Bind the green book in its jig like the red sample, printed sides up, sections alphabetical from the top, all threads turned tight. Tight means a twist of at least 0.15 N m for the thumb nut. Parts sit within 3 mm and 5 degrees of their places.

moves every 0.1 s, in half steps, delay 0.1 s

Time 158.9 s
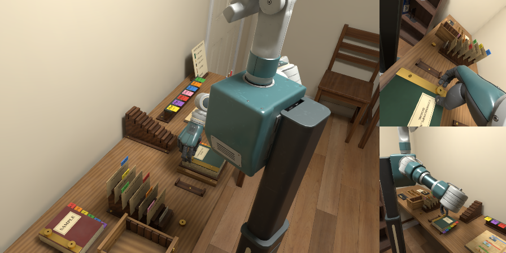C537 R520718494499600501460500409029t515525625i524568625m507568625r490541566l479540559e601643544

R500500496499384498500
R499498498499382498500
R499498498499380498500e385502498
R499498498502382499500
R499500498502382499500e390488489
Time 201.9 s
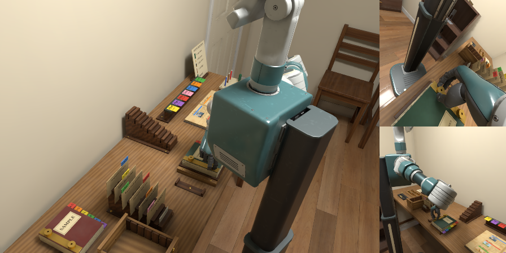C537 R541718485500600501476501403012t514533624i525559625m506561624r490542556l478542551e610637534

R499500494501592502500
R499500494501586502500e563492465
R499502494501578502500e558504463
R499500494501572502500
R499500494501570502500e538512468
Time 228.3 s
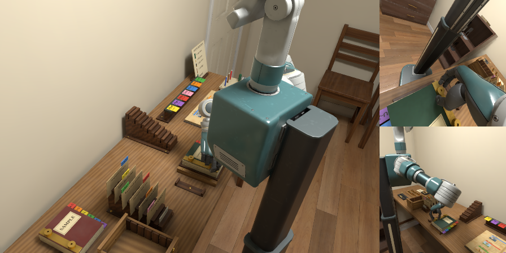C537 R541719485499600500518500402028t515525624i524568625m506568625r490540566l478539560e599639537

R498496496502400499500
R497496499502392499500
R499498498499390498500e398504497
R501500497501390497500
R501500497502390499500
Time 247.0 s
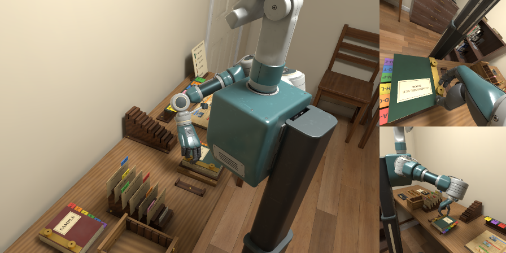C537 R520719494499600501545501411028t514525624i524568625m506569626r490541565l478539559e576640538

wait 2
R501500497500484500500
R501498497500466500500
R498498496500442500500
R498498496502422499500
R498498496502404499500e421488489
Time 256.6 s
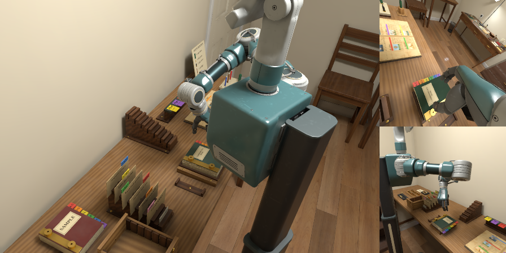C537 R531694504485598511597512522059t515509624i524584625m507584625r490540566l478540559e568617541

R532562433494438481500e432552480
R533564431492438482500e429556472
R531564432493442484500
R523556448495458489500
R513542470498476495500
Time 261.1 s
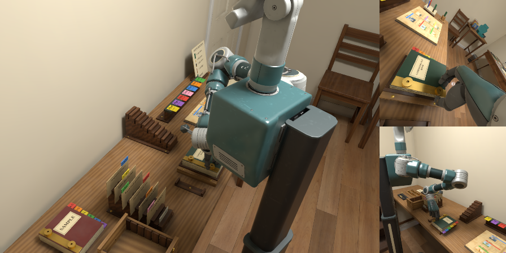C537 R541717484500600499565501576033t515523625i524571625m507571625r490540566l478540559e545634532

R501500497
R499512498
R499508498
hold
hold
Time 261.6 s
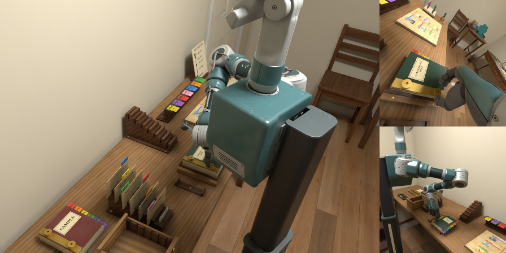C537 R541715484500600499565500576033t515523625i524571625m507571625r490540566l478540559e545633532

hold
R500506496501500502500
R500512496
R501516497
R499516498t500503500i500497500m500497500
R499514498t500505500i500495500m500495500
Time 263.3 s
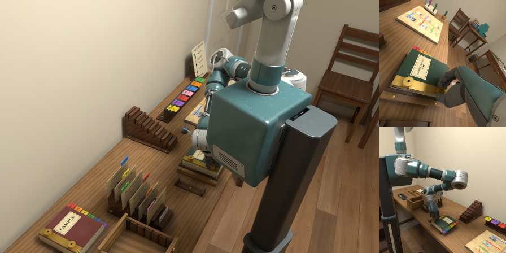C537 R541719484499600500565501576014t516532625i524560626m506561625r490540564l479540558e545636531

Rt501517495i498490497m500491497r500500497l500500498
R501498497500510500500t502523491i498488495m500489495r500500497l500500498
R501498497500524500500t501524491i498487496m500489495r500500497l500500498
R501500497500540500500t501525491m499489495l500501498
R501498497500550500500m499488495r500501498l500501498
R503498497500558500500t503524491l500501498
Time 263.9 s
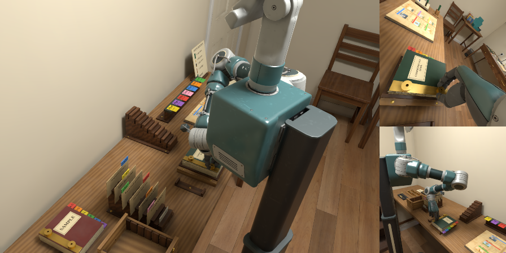C537 R541719484499600500575501566012t514532624i524559625m506561625r490540559l478541554e547636532

R503500497500562500500
R502500495500564500500t507525491i498491496m499487494r499501499l500500498
R502500495500564500500
R504500494500566500500t510524491m499487494r500501499
R504498494500566500500
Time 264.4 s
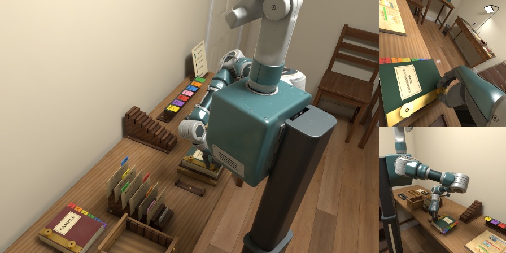C537 R541719485499600500598501520010t509533624i524557625m506561625r490542557l478541551e557638535

R504498494498566501500t513524491r500501499
R504498494498566501500
R504498494500566500500
R502500495500566500500
R502500495500566500500
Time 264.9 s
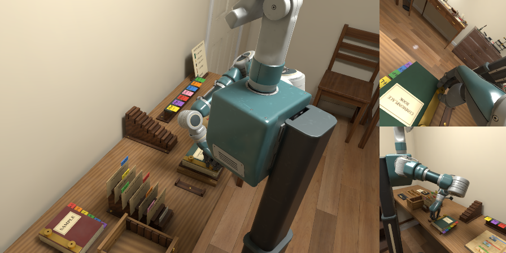C537 R541719485499600500593501464010t511533624i524557625m505560625r490543556l478541550e571639538

R502498495501566502500t513524490i497490496e563492505
R501498493501566502500
R501500493498566501500
R501498493498566501500t514525491m500487494
R499498492498566501500t517526491i498492497
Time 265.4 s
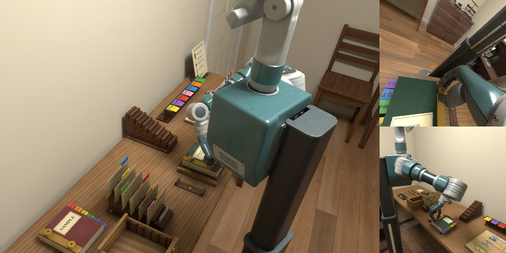C537 R542719485499600501560501420011t509532624i524555624m505561625r490543556l478541550e586638539

R497498493501562502500t512525490i498495498m500485493
R493498494501556502500t499516494i499495498m501485493e554486494
R494500501501544502500t494513494m501491496
R493498503501532502500i499491497
Rt494514494
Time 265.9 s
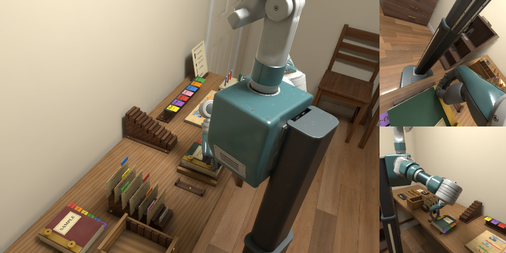C537 R542719484500600500516500401000t524544621i523554624m507556624r490543556l478541550e600636537

R493500503502506504500
Ri498491497m499490496
Rt495515494
Ri498490496
R491500504t495512495i499492497m499492496r500500501l500500501
Rt493500499i500501499m499499498r500500503l501499503
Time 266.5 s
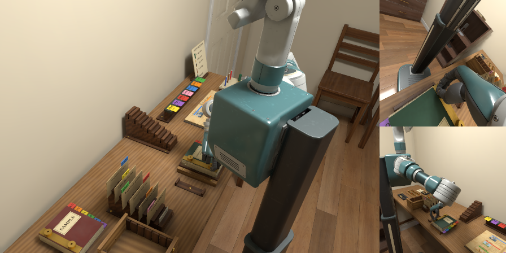C537 R542719484499600500509500400000t523545622i523554625m507557625r490543556l478541550e603636537

Rt492486502i501510500m499508500r500498508l501498507
Rt492481503i500513501m499511501r500499506l501498505
Rt490479503m499510501r500499503
Rt489480502m500505501r500500502l500500502
Ri500502500m500501500r500500502
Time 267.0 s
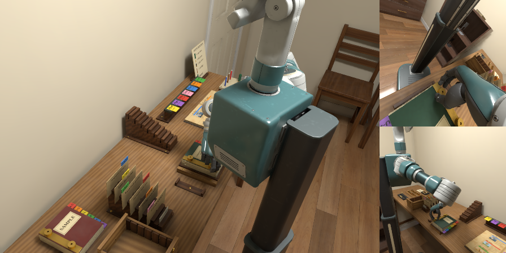C537 R542719484499600500508500400023t518529624i524566625m506567625r490541563l479539557e602636537

Rt499500500i500502500r500500502l500500502
Rt502504500
Rr500499501
Rl501500501
Rt501501500i500499500
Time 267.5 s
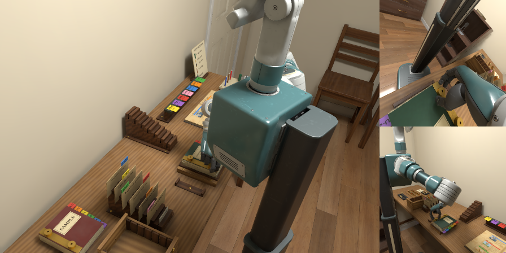C537 R541719485499600501509501400029t514525624i524569625m506569625r490540566l479539559e602636537

hold
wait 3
R501486497t500498500i500502500m500502500
R498472496500498500500
R493468499500484500500i500502500
R488474503502466499500
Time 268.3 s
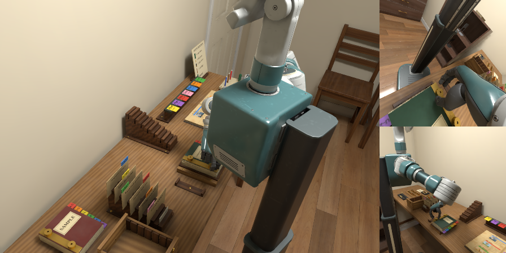C537 R541716484498600500510501400032t515523624i524570625m506570625r490540566l479539560e603635537

R481484506501448497500
R477492508499436498500
R475498507499430498500e413504510
R475498509500430500500e413500506
R477498508502430499500e415502500
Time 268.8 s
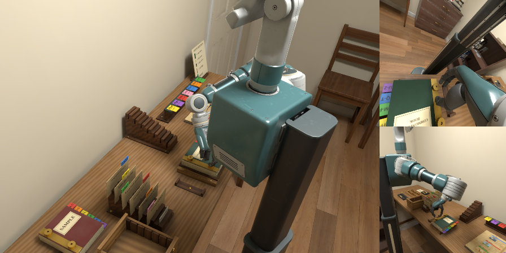C537 R536713487499600500556500417032t515523624i524571625m506571625r490540566l479539560e588636539

R477500508502430499500e420504496
R476498506502430499500e421498494
R475498509502430499500e424494492
R475498509500430500500e432496489
R475498509500430500500e434496485
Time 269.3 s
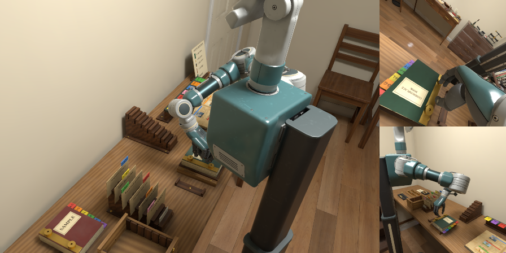C537 R531713489499600500594501465032t515523624i524571625m506571625r490540566l479539560e567635538

R477498508502430499500e440488487
R477500508502430499500
R475498509502430499500
R475498509500430500500
R475498509500430500500
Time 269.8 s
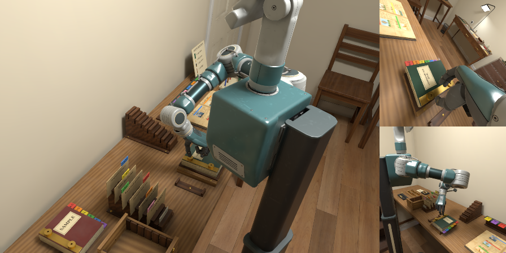C537 R524712492499600500597501526032t515523624i524571625m506571625r490540566l479539560e552633535

R477500508500434500500
R484508503502452499500
R492516501502470499500
R497514499
hold
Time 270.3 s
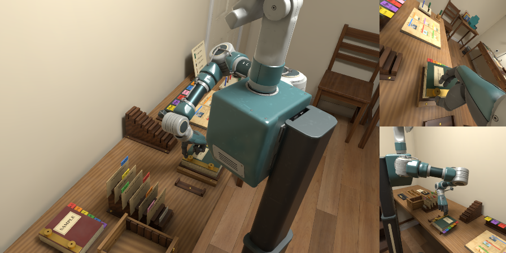C537 R520715494500600500577500564032t515523624i524571625m506571625r490540566l479539560e545631532

hold
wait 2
R499508498
R497518499t500503500i500497500m500497500
R499520498t500506500i500495500m500495500
R499516498i500495500m500495500
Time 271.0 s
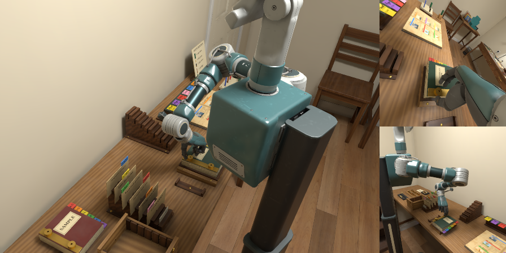C537 R520717494500600500577500564031t515524624i524570625m506570625r490540566l479539560e544632532

R501510497t500505500i500495500m500495500
Rt500504500i500495500m500495500
Rt500504500i500495500m500495500
Rt500502500i500494500m500495500
Rt500499500i500494500m500500499
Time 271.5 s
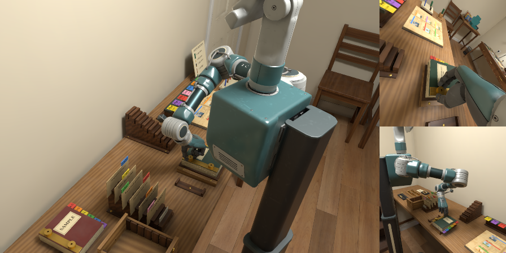C537 R520719494500600500577500564017t515530625i524562626m506563626r490540566l479539560e544634531

Rt500504499i500498499m500498499
Rt501510497i499497498m500495498r500500499l500500499
Rt501513497i499496498m500494498r500500497l500500497
hold
R500498496500506500500t501515496i499493498m499492497r500500497l501500497
R501498497501516502500t501517494i498492497m499491496r500500497
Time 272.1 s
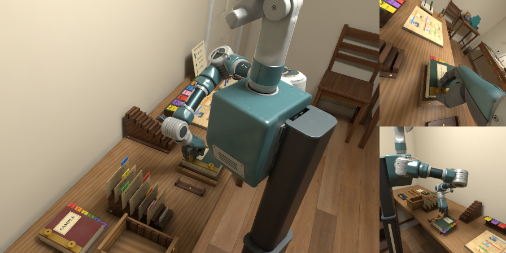C537 R520719494500600500577500564014t515532624i524560625m507562626r490540563l479539557e544634531

R501500497501532502500m499490496r500500497l501501498
R501500497500544500500m500490496r500500497l500500498
R501498497498554501500t503517494r500500497l500500498
R501498497498560501500l500500498
R502498495500562500500t506518494i498492497m499489495r500501498l500501498e526508508
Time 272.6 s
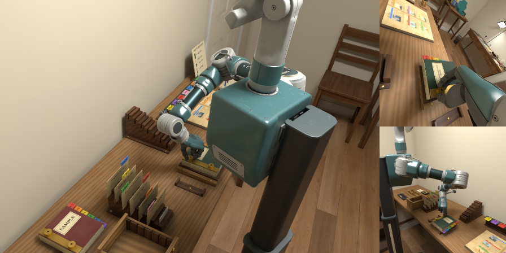C537 R520719494499600500592501539012t512533624i524559625m506562626r490540559l479539554e547636532

R502498495500562500500t508521493i498492497m499488494
R501498493500564500500t510523492i498491497m499486494l500501499
R501498493498564501500t513523492r499501499l500501499
R500498491498564501500t515522492m500485493
R500498491499564503500t518523492m499484493r499501499l500501499e540504511
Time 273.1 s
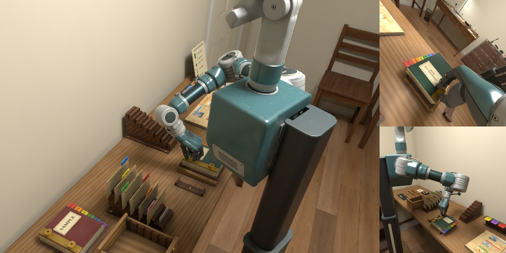C537 R520719495499600501600501492010t506534623i524556624m506563626r491541557l479541552e555639535

R499498492501566502500e542500512
R499498498501564502500t517523491i497487495m499491496r500502499
R500500500498562501500i496484494m501495498
R503500501498556501500t512519492m501500500
R504498500500548500500t505521492i496484495m500498500
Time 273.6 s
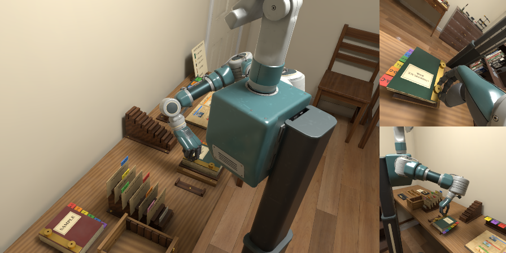C537 R520719494499600500578501437004t512537623i525561626m505550621r490543556l478542551e565640537

R504498500503536501500
R501500497501522502500t500512495
Rt501512495i499491496m500496499
R498500496500502500500t498494504i501498501m501502504r500497511l501497509
Rt498495504m501502504
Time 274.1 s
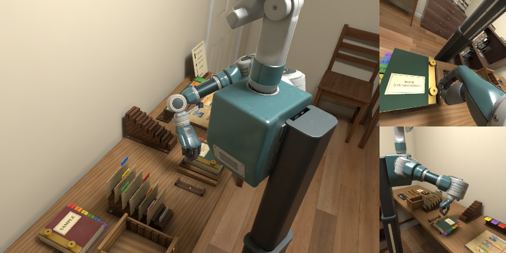C537 R520719494499600500557501418000t517546620i523554624m505550621r490543556l478542551e572641538

Rt498497503i500497501m501501503
Rt499502499i499497499m500499499r500500502
Rt501513495i498492497m499493497r500501498l500501498
Rt502520492i497489496m499490495r500500497l501500497
Rt501511497i499494498m500495498r500500497l501501497
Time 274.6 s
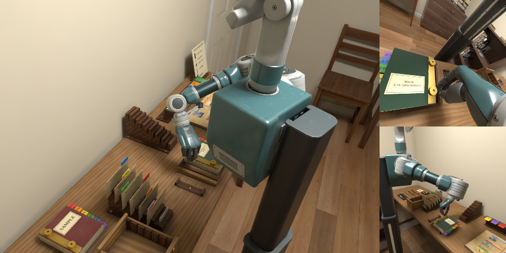C537 R520719494499600500557501418000t516543624i523551625m506550625r490540566l479539559e572641538

R499498498t500502499i500498499m500499499r500500497l501501497
R499496498t499501499m499500500r500500497l500500498
Rr500501498l500500498
Rt500503499l500500499
hold
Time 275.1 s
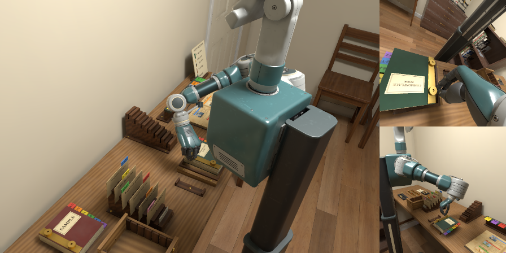C537 R520718494499600500557501418000t516542624i524551625m506550625r490541561l479540554e572640538

Rl500500501
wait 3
Rt499497500i500503500m500505500r500500502l500500501
Rt499488501i501510501m501513501l501499503
Rt499483500i501517501m500514500r500500502l501498503
Rt500487500i500514500m500513500r500500502
Rt500493500i499507499r500500502l500500502
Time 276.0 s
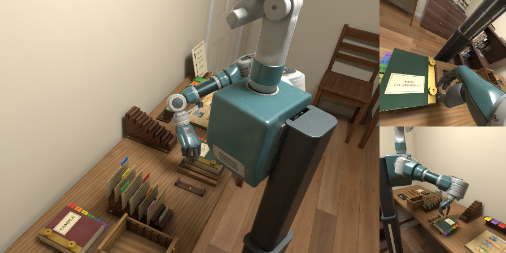C537 R520718494499600500557501418013t515532624i525561626m506561625r490541563l479539557e572640538

Rr500500502
hold
Rr500499501
Rr500499501
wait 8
R499490498t500497500i500503500m500502500
R500478500
R507468512t500498500m500502500
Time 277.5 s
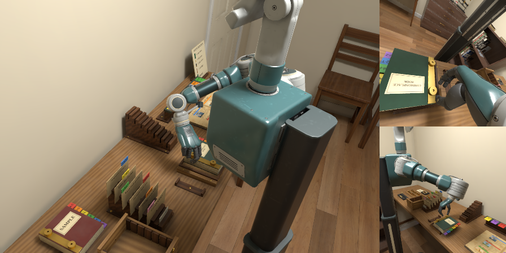C537 R520718494499600500557501418028t515525624i524568625m506568625r490540566l479539559e572640538

R512468523500502500500
R515486524
R509506516
R505512507
R500506500
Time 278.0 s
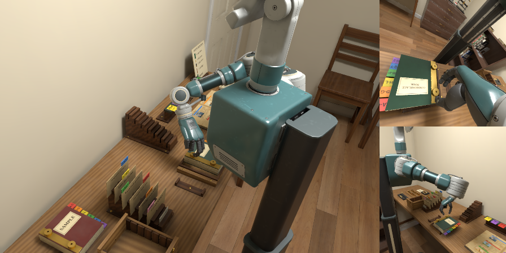C537 R522713499498600500557501418033t515523624i524571625m506571625r490540566l479539559e577637539

hold
hold
hold
R501504497
R501510497
R501518497
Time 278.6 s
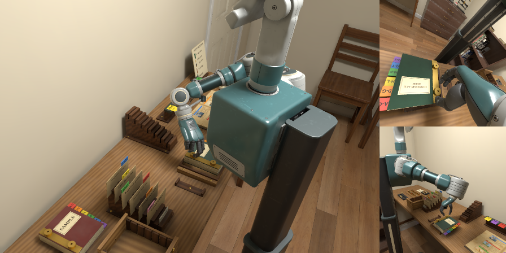C537 R522715499499600500557501418033t515523624i524571625m506571625r490540566l479539559e577638539

R501520497t500503500i500498500m500497500
R501516497t500506500i500496500m500495500
R499510498i500496500m500495500
Rt500505500i500496500m500495500
Rt500504500i500496500m500495500
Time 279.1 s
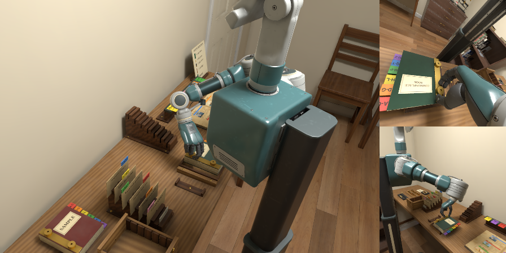C537 R522719500499600500557501418023t515528624i524567625m506566625r490540566l479539559e576640538

R501500497t500504500i500496500m500495500
Rt500504500i500496500m500495500
Rt500499500i500496500m500499500
Ri500495500m500500499
Ri500495500
Rt501507499i499499500m500497499
Rt501513497i499498499m500494499r500500498l500501498
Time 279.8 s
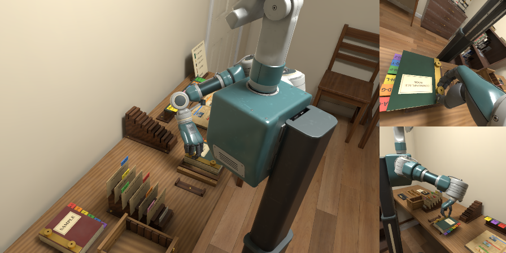C537 R523719499499600500557501418016t515529625i525559626m506562625r490540566l479539559e576640538

R498500496t502517495i498495497m500492497r500500497l501500497
R497500493t501513496m500493497r500500497l501500497
R496500486t501510497i499496498m500494498r500500497l501500497
R493498479t500511497r500500497
R491498475t500513497i499495499r500500497l500500498
